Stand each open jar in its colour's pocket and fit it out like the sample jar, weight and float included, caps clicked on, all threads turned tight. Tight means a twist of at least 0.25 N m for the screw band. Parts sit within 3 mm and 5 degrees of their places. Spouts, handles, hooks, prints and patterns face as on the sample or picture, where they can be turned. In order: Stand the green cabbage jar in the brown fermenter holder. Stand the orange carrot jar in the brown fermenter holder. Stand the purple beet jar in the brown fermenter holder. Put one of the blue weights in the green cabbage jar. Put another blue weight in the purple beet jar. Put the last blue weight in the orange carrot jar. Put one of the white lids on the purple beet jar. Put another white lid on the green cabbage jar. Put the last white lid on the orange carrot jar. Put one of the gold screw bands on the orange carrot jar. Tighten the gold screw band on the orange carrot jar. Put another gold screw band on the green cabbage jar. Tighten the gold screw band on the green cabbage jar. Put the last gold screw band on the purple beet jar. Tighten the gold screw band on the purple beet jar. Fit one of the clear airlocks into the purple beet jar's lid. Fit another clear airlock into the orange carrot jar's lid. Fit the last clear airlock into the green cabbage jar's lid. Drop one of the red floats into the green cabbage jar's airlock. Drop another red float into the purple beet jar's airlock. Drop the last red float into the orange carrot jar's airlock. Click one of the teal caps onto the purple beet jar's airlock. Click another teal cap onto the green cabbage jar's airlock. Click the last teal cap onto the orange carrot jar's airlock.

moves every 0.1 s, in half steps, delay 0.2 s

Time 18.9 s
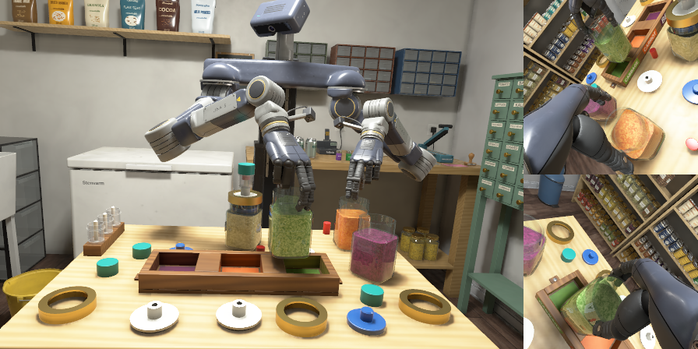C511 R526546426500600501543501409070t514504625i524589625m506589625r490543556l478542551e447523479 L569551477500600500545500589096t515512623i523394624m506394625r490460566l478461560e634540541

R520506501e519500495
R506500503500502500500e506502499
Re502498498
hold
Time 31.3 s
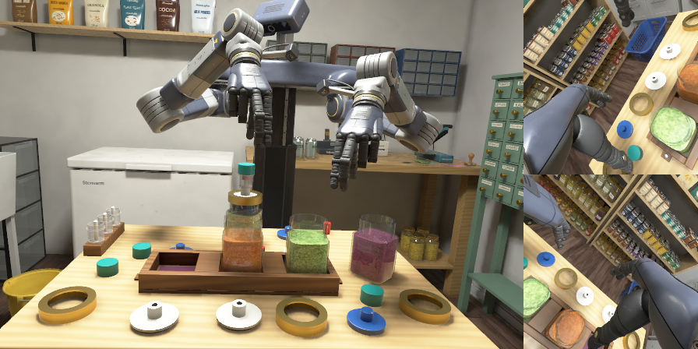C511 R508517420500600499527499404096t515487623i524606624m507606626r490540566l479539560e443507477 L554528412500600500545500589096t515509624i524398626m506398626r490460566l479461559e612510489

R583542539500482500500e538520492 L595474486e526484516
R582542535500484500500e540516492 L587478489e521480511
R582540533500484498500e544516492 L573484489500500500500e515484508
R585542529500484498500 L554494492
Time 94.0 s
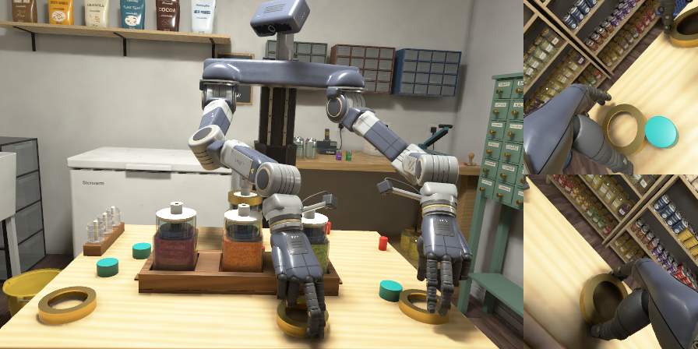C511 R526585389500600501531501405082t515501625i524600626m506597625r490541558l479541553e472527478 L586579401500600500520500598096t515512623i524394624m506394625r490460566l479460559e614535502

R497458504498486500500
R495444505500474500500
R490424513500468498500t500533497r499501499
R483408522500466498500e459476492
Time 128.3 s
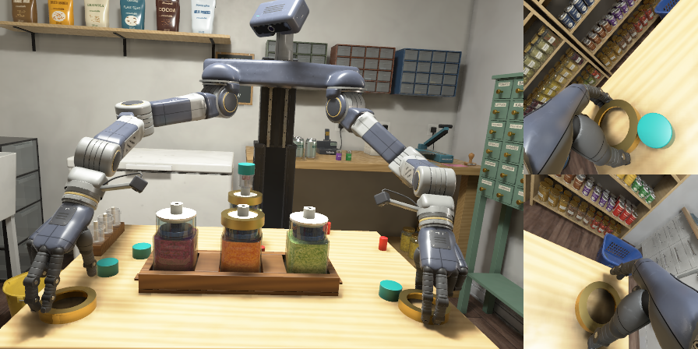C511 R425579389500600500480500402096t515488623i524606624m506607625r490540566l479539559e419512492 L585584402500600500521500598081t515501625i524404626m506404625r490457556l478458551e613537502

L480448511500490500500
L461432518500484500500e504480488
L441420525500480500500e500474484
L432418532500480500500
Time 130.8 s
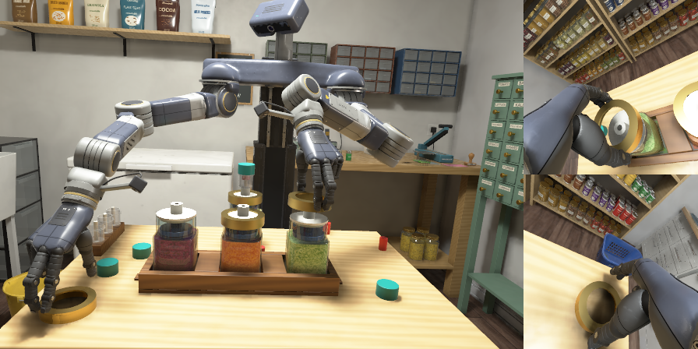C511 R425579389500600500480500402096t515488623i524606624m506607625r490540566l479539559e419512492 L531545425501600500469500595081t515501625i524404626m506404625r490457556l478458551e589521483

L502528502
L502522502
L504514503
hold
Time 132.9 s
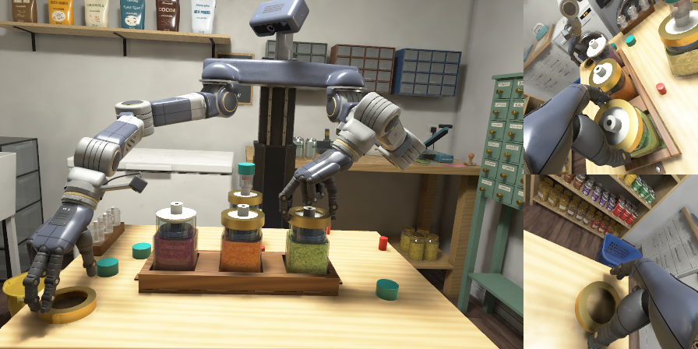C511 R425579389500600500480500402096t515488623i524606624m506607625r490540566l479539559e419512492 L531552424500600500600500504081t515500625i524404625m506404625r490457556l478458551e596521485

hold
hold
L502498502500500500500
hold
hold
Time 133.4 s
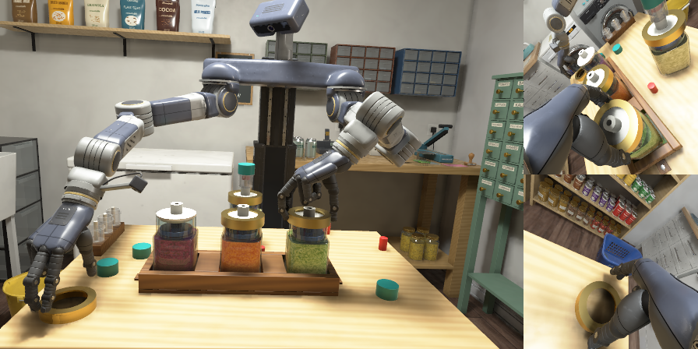C511 R425579389500600500480500402096t515488623i524606624m506607625r490540566l479539559e419512492 L531552424499600500600501497081t515500625i524404625m506404625r490457556l478458551e595520484

hold
L502500502t500468498i498517501m501516499
L502500502500494500500t500485501i499508501m501508500
L501500504500490500500t500501500i500499500m500500501
Lt500501500i500498500m500498500
L501502504500494500500t501502500i500497500m500497500
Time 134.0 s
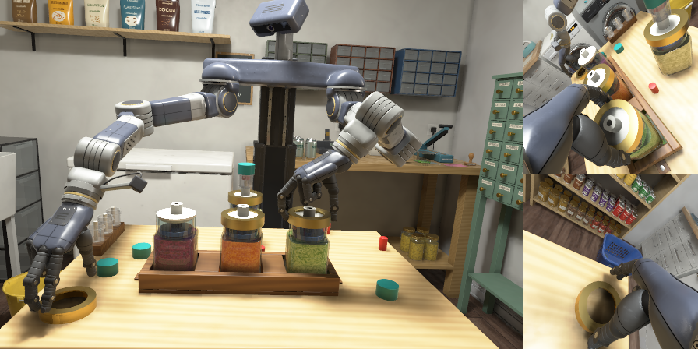C511 R425579389500600500480500402096t515488623i524606624m506607625r490540566l479539559e419512492 L531552424499600500600501501084t515502624i524403625m507404625r490457556l478458551e595521485

L502500502500476500500t501502500i500496500m500496499
L502498502500454500500t501508499i500493499m500492500r500502502l500501502
L501498504500430500500t500508499r500501503l501502503
L499498504500412500500r500502507l501502506e537522526
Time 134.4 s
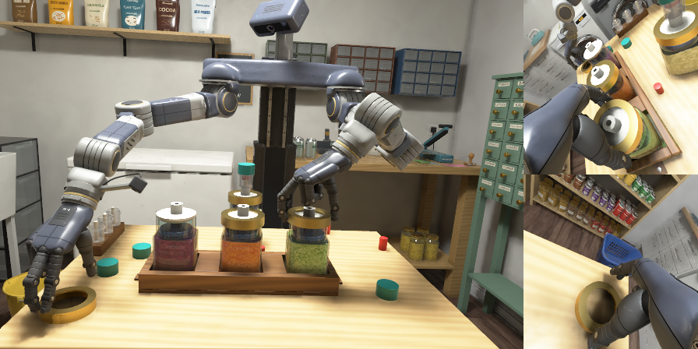C511 R425579389500600500480500402096t515488623i524606624m506607625r490540566l479539559e419512492 L531552424500600500598500520094t515507624i524397625m506398625r490458556l478458552e599524487

L499496504500406500500l500500504
L499496504500404500500r500501503l500500503
L500498502500402500500r500500502l500500502
L500500502500402500500r500500502
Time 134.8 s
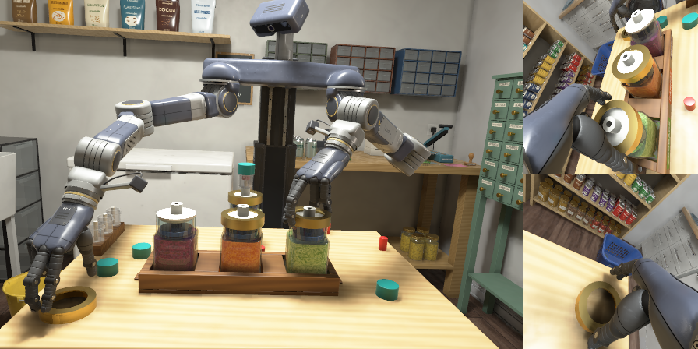C511 R425579389500600500480500402096t515488623i524606624m506607625r490540566l479539559e419512492 L531552425500600500555500583096t515512623i524394624m506394626r490460563l478460557e604527491

L500498502500400500500r500500502e453490475
L500498502500398500500r500500502l500500501
L502498500500398500500
L502500500500398498500l501501501e411478470
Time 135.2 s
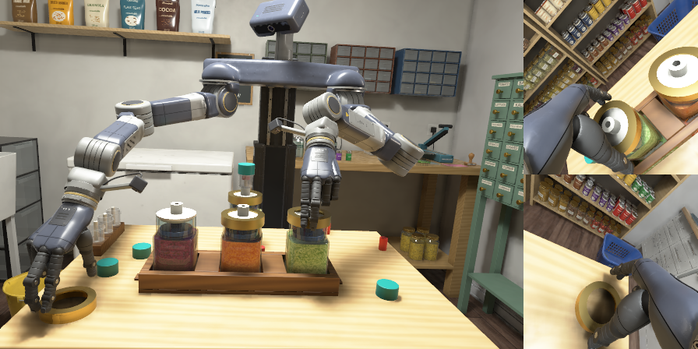C511 R425579389500600500480500402096t515488623i524606624m506607625r490540566l479539559e419512492 L531552425500600500493500600096t515512623i524394624m506394626r490460565l478460559e595526487

L502498502500398498500
L502498502500400498500
L501500504502408498500e416456483
L501502504502416500500e441416479
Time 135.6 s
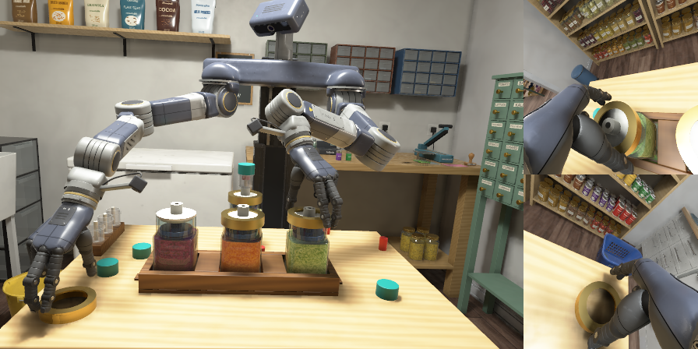C511 R425579389500600500480500402096t515488623i524606624m506607625r490540566l479539559e419512492 L530552424500600500420500560096t515512623i524394624m506394626r490460566l479461560e575522482

L504498503500422500500e446402484
L506496503500432500500e440420493
L504496503500450500500e447448502
L502496502498476500500
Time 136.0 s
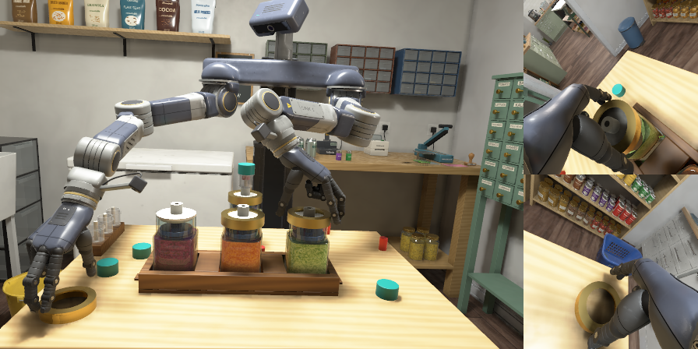C511 R425579389500600500480500402096t515488623i524606624m506607625r490540566l479539559e419512492 L531552424501600501400501510096t515512623i524394624m506394626r490460566l479461560e563505479

hold
L503500505500500502500
L504500503
hold
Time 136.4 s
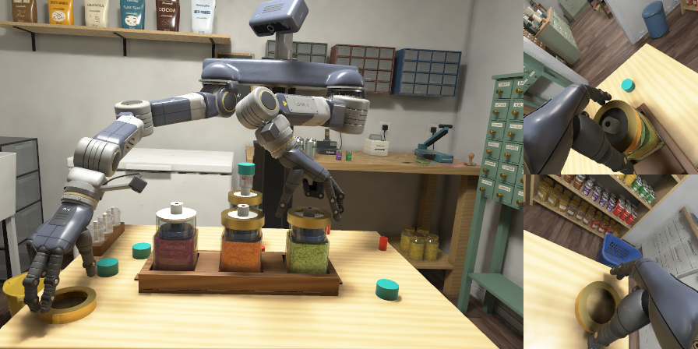C511 R425579389500600500480500402096t515488623i524606624m506607625r490540566l479539559e419512492 L531552424500600500400500503096t515512623i524394624m506394626r490460566l479461560e560502479

hold
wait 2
L503498505
L505498505
hold
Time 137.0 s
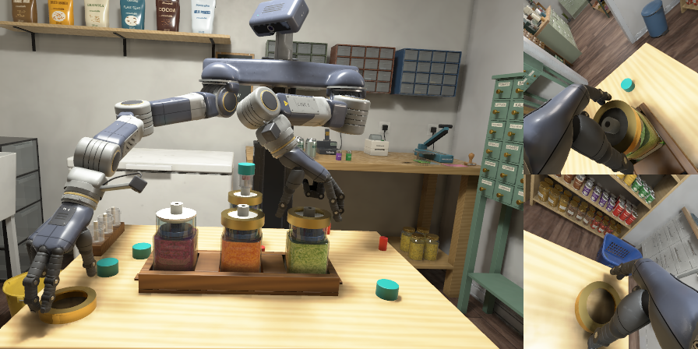C511 R425579389500600500480500402096t515488623i524606624m506607625r490540566l479539559e419512492 L531552424500600500400500503096t515512623i524394624m506394626r490460566l479461560e560502479

hold
hold
L501500504500506500500t500491502i500505501m500505500
L503500507500510500500
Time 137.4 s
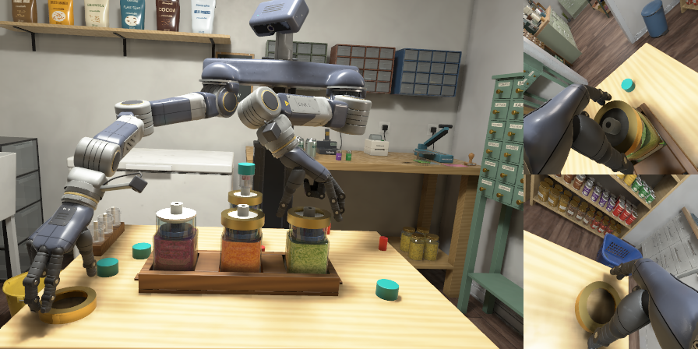C511 R425579389500600500480500402096t515488623i524606624m506607625r490540566l479539559e419512492 L531552424500600500400500504096t515512623i524395624m506394626r490460566l479461560e560502479

L503500505500508500500t500492501i500506501m500504500
Lt500496500i500505500m500505500
Lt500501500i500505500
Li500504500m500505500
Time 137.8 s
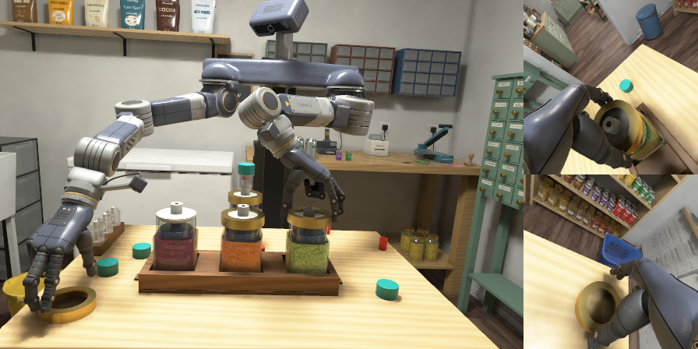C511 R425579389500600500480500402096t515488623i524606624m506607625r490540566l479539559e419512492 L531552425500600500400500509087t515504624i524403626m506401625r490460566l479461560e562502478

Li500499500m500505500
L501498504500504500500m500505500
L501498504500520500500t500494501i499503500m500502500
L502498502500540500500t500481502i499511501m500508500r500500498l500500498
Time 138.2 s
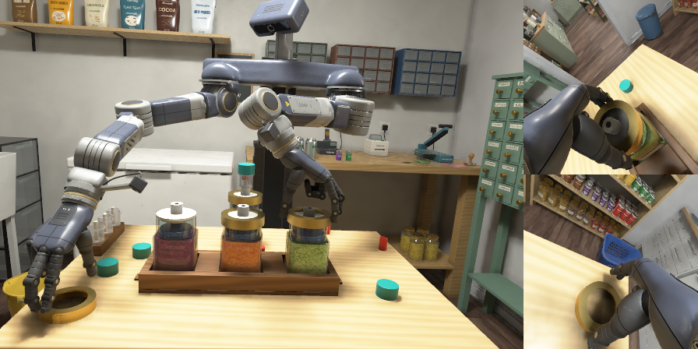C511 R425579389500600500480500402096t515488623i524606624m506607625r490540566l479539559e419512492 L531552425501600500401501512088t515506625i524402625m506404625r490460566l479461560e562502478

L502500502500568500500t500469501i499516501m500514499r500500497e567496496
L502500502500590500500t501467500i499517501m500517498r500500497l501500497
L504500503500598502500i499518501m500518499r500500497e598492505
L502500502500600502500r500500497l501499497
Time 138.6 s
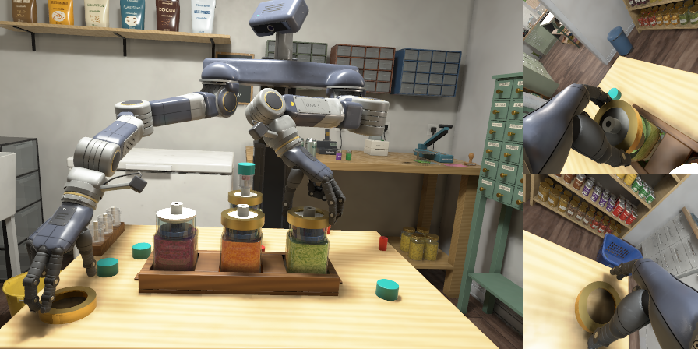C511 R425579389500600500480500402096t515488623i524606624m506607625r490540566l479539559e419512492 L531552425501600500416501555082t515502625i524405625m506405625r490460563l479461557e577502478

L502500502500602500500r500500497
L502500502500602500500r500500497l500500498e593500526
L501500504502600500500r500499497l500500498
L501500504502600500500e574514534
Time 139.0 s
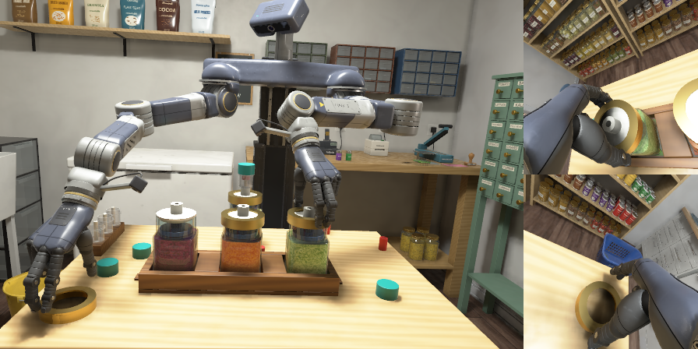C511 R425579389500600500480500402096t515488623i524606624m506607625r490540566l479539559e419512492 L531552425501600500478501598082t515502625i524405625m506405625r490460560l479460554e598501482

L499500504500594502500e560510531
L501500504500584502500i499518501r499499498l500499499e539504522
L501500504502580502500
L501500504502578500500
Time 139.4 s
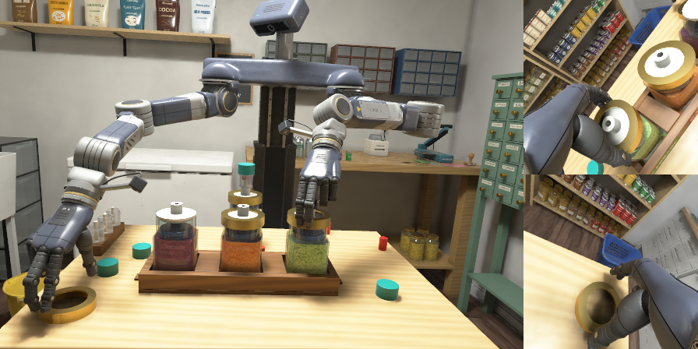C511 R425579389500600500480500402096t515488623i524606624m506607625r490540566l479539559e419512492 L531553425501600499554500584082t516502625i524405625m506405626r490459557l479460552e612502488

L502500502502578500500r500498499l500499499
L502500502502582500500
L502500502502584500500e457520479
L502500502500578500500
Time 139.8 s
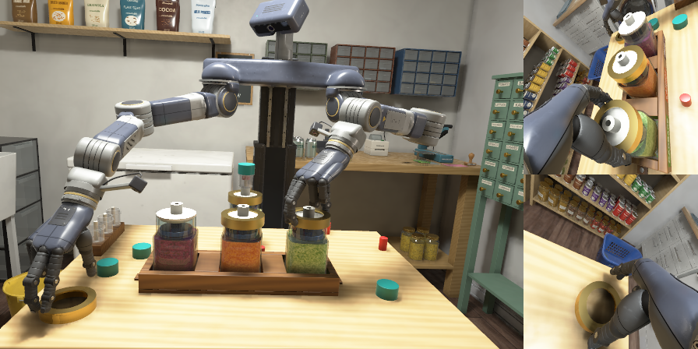C511 R425579389500600500480500402096t515488623i524606624m506607625r490540566l479539559e419512492 L531553425500600499589500546082t516502625i524405625m506405626r490457556l478458551e611510489

L502498502500566500500
L503498505500546500500
L503498505500522500500
hold
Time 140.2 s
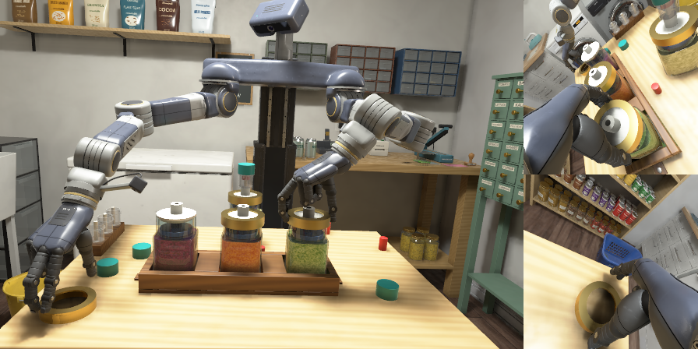C511 R425579389500600500480500402096t515488623i524606624m506607625r490540566l479539559e419512492 L531553425499600500600501499082t515502625i524405625m506405626r490457556l478458551e601511484

hold
L504498503500494500500t500476501i499514501m500513499
L502498502500488500500t500492501i500505501m500504500
Lt501501500i500499500m500499500
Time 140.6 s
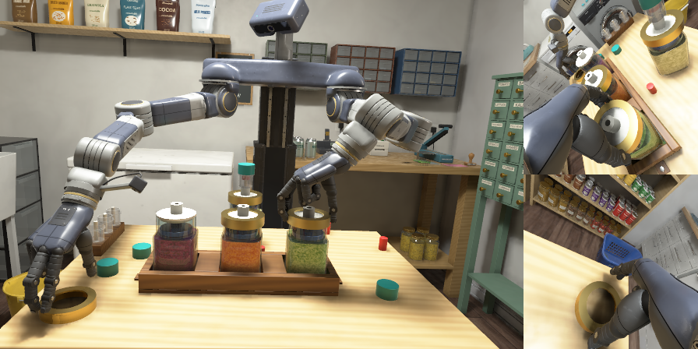C511 R425579389500600500480500402096t515488623i524606624m506607625r490540566l479539559e419512492 L531553425499600500600501498082t515502625i524405625m506405626r490457556l478458551e601511484

L502498502498492500500t501502500i500498500m500498500
L502498502500476500500t501503500i500497500m500497500e517498507
L501498504500454500500t501503500i500496500m500496500
L501498504500434500500t500506499i500492499m500492500r500502504l501502502e545490521
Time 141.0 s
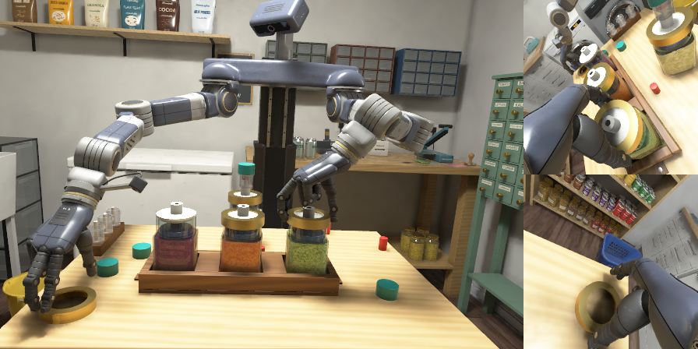C511 R425579389500600500480500402096t515488623i524606624m506607625r490540566l479539559e419512492 L531553425499600500600501509088t515505625i524402625m506402626r490457556l478458551e604511485

L501498504500422500500m500493500r500501503l501503503
L501498504500418500500t500504499r500502507l500502505
L500498502500420500500r500500504
L500498502500420500500t500501500r500500504l501500503e497478495
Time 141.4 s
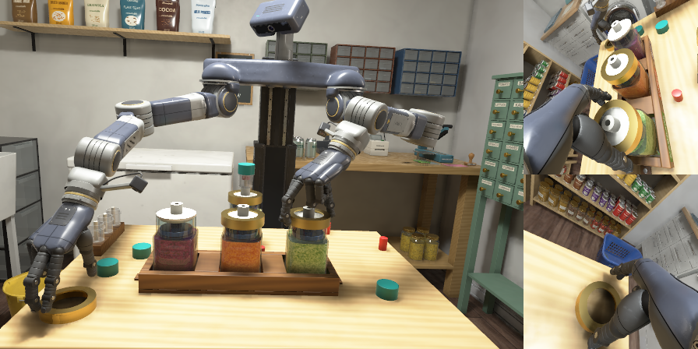C511 R425579389500600500480500402096t515488623i524606624m506607625r490540566l479539559e419512492 L531553425500600500580500560096t515511623i524394624m506394626r490459560l479461554e613507489

L500498502500418502500r500500502l501500502
L500498502500416502500r500500502e467476479
L500498502500410500500l500500502
L500498502500402500500r500501501
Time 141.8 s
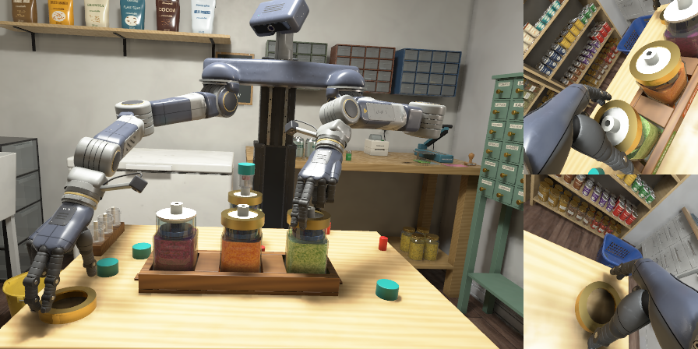C511 R425579389500600500480500402096t515488623i524606624m506607625r490540566l479539559e419512492 L531553425500600500530500595096t515512623i524394624m506394626r490459564l479461558e610501487

L502498500500400500500r500501501e412494464
L502500502500400500500r500501501
L502500502500398500500e399502474
L501502504502398500500
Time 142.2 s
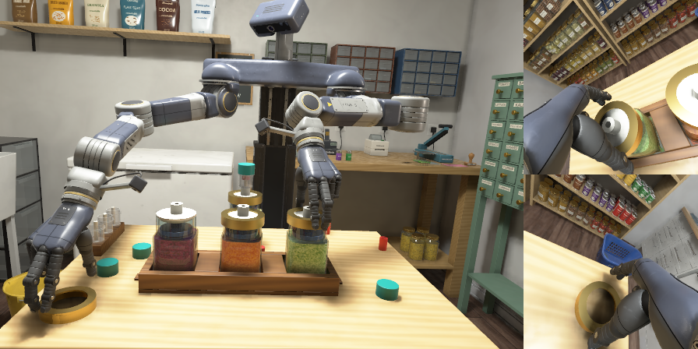C511 R425579389500600500480500402096t515488623i524606624m506607625r490540566l479539559e419512492 L531552425500600499458501591096t515512623i524394624m506394626r490460566l479461559e593500480

L501500504502398498500e392506490
L501502504502400498500
L501498504500414500500
L501500506500434500500
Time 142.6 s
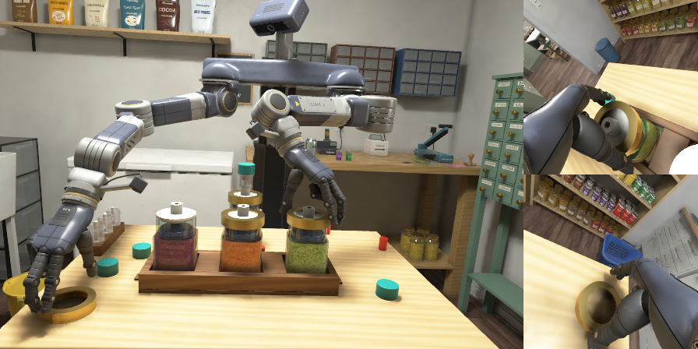C511 R425579389500600500480500402096t515488623i524606624m506607625r490540566l479539559e419512492 L531552425501600500404501528096t515512623i524394624m506394626r490460566l479461559e570501478

L503500505500460500500
L503500505500484500500
hold
hold
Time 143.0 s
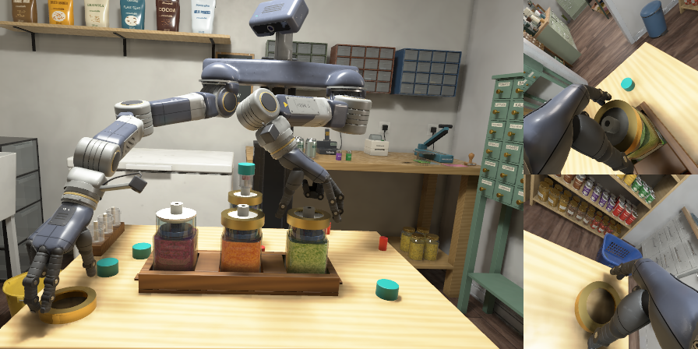C511 R425579389500600500480500402096t515488623i524606624m506607625r490540566l479539559e419512492 L531553425501600500400501503096t515512623i524394624m506394626r490460566l479461559e560502479

L504500503500508500500t500498501i499502501m500501500
L504500503500512500500t500495501i499505501m500505499
Lm500504500
L504498503t500493500i500506500m500505500
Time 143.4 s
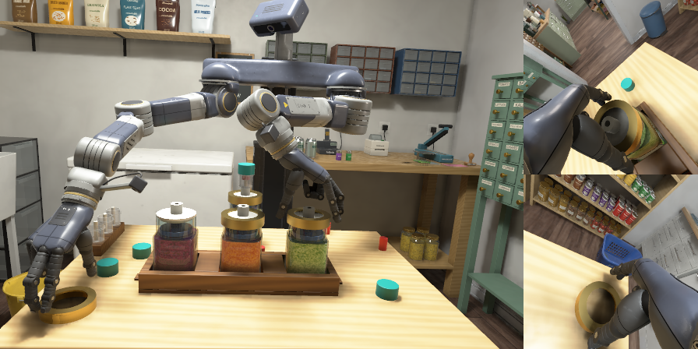C511 R425579389500600500480500402096t515488623i524606624m506607625r490540566l479539559e419512492 L531553425501600500400501508096t515508624i523398625m506397625r490460566l479461559e562502478

Lt499494500i500506500m500506500
Lt499497500i500505500
Lt499500500i500506500m501505500
L504498503500504500500i500501500m501505500
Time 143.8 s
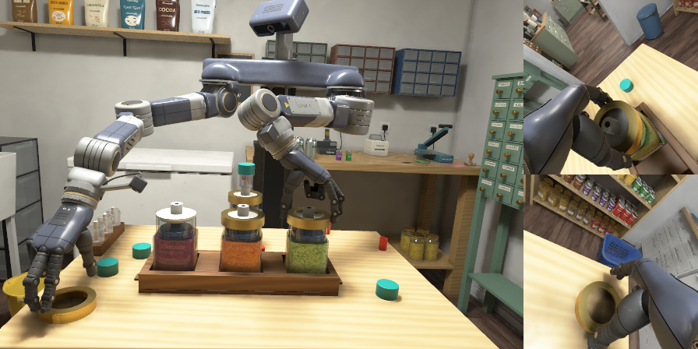C511 R425579389500600500480500402096t515488623i524606624m506607625r490540566l479539559e419512492 L531553425501600500400501508086t515504624i523404625m506403625r490460566l479461559e562502478

L501498504500520500500t500496501i500501500m500501500e518496499
L499498504500542502500t500483502i500506501m500504500r500500499l500500499
L502498502500566502500t501471501i500513501m500511500r500500497l501500497e564492494
L504500503500584500500t501464499i499519501m500517499
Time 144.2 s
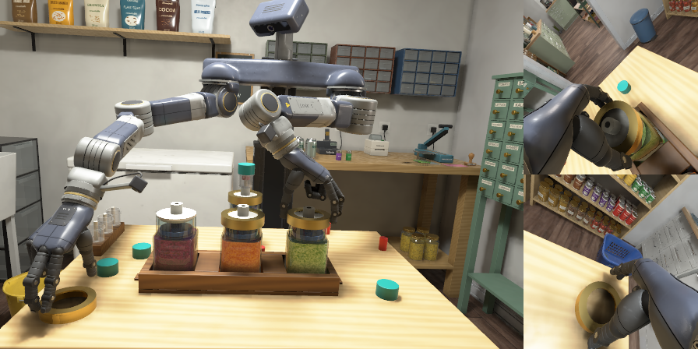C511 R425579389500600500480500402096t515488623i524606624m506607625r490540566l479539559e419512492 L531553425501600500403500524084t515503624i523404625m506404625r490460566l479461559e567502478

L504500503500592500500r500500497l501499497
L504500501500594500500i499519501m500517499r500500497l501500497e595492513
L504500501500596502500r500500497l500500498
L502500502500596502500t502465498r500500497l500500498e591496524
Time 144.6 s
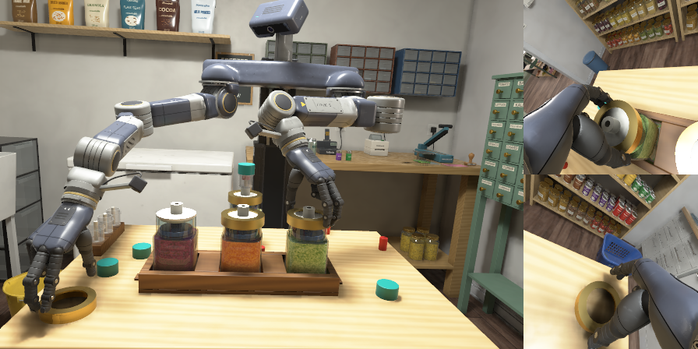C511 R425578389500600500480500402096t515488623i524606624m506607625r490540566l479539559e419512492 L531553425501600500447501585082t515502625i524405625m506405625r490460561l479461555e587500479

L502500502500594500500
L502500502502594500500i498519501r500499497l500499498e576510532
L502500502502592502500
L502500502500590502500e552508528
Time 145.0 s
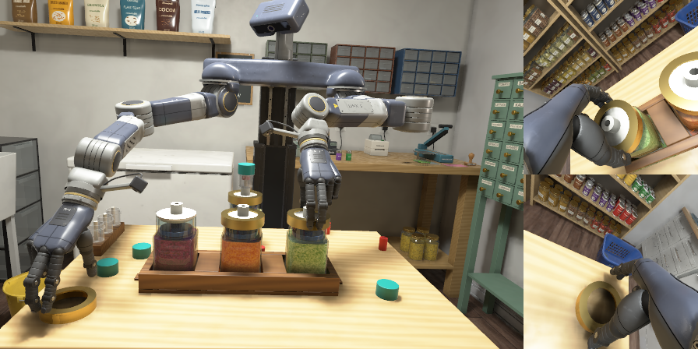C511 R425579389500600500480500402096t515488623i524606624m506607625r490540566l479539559e419512492 L531553425501600500516500599081t516501625i524404625m506405625r491460558l479460553e605500485

L502500502500586502500r499499499l500499499
L502500502502580500500
L502500502502576500500t500467498r499499499l500499499e498530502
L502500502502578500500
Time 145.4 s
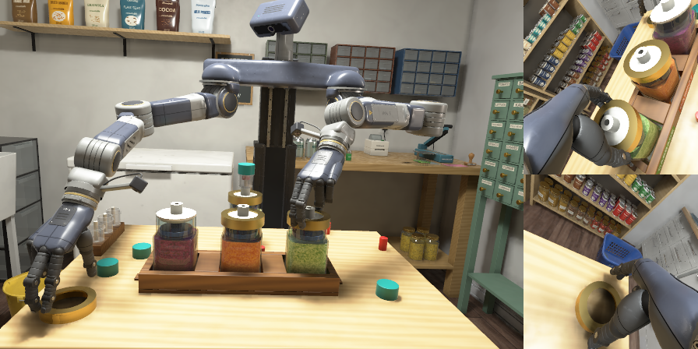C511 R425579389500600500480500402096t515488623i524606624m506607625r490540566l479539559e419512492 L531553425501600499572500570081t516501625i524404625m506404625r490459557l478459551e613504489

L502500502500578500500
L502500502500570502500r500498499
L501500504500556500500
L501498504500532500500e474496486
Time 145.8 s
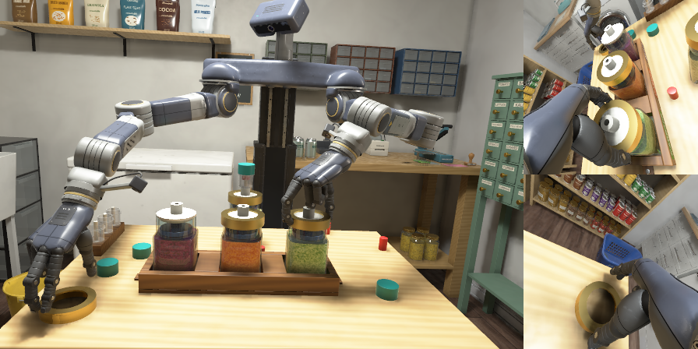C511 R425579389500600500480500402096t515488623i524606624m506607625r490540566l479539559e419512492 L531553425499600500596501528081t515501625i524404625m506404625r490458556l478459551e608510487

L501498504500512500500
hold
hold
L502498502500494498500t501475500i499515501m501513499
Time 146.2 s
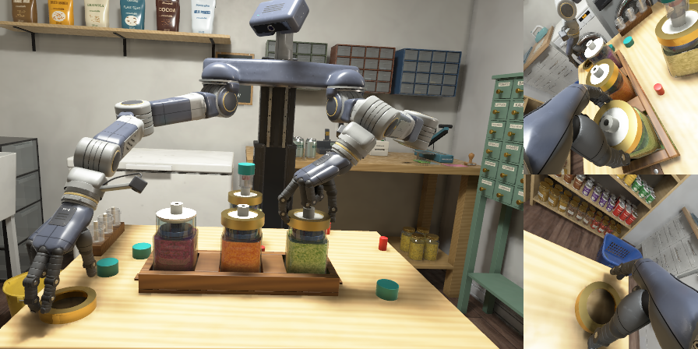C511 R425579389500600500480500402096t515488623i524606624m506607625r490540566l479539559e419512492 L531553425499600500599501513081t514501624i524405625m506404625r490457556l478459551e606510486

L502498502500490498500t500492501i500505501m500505500
L502498502498492500500t500501500i500499500m500499500
L502498502498492500500t501502500i500498500m500498500
L502498502500476500500t501502500i500497500m500497500
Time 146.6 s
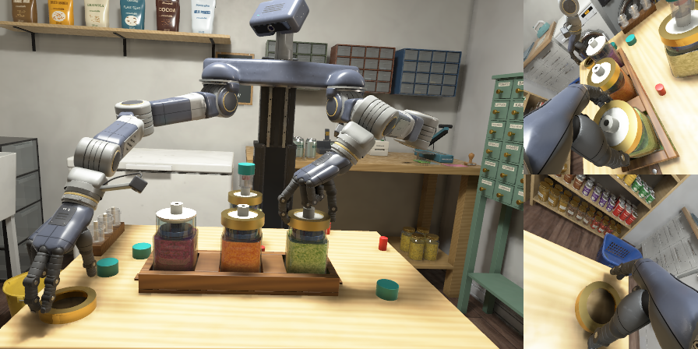C511 R425579389500600500480500402096t515488623i524606624m506607625r490540566l479539559e419512492 L531553425499600500598501519085t513503624i524403625m506403625r490457556l478459551e606510486

L502498500500454500500t501503500i499496500m500496500
L502498500500436500500t501508499i500492499m500492500r500502504l500500503e532478515
L502498502500428500500i500494499l500501503
L502498502500424500500r500502507l501502506
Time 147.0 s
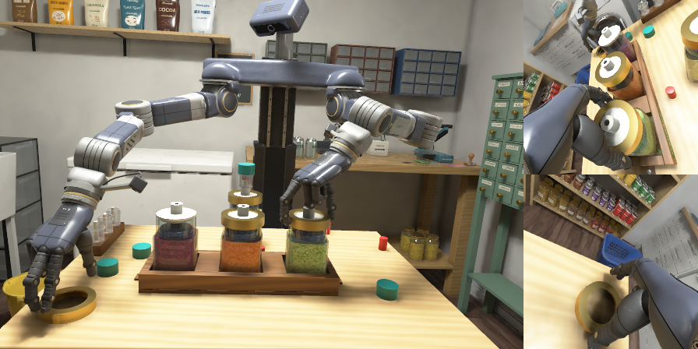C511 R425579389500600500480500402096t515488623i524606624m506607625r490540566l479539559e419512492 L531553425500600500588500548095t514508624i524397625m506398625r490457556l478459551e611507489

L500498502500422500500r500500504l500501504e497472495
L500498502500422500500r500500504
L500498502500418500500l500500502
L500498502500412500500r500500502
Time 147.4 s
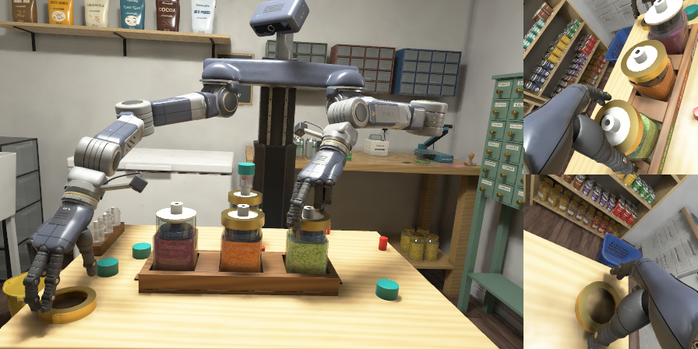C511 R425579389500600500480500402096t515488623i524606624m506607625r490540566l479539559e419512492 L531553425500600500548500588096t515513623i524394624m506394625r490459563l478460557e612501488

L500498502500408500500r500500502e436484468
L500500502500406500500l501500501
L502498500500406500500r500501501e414496469
L502498502500408500500
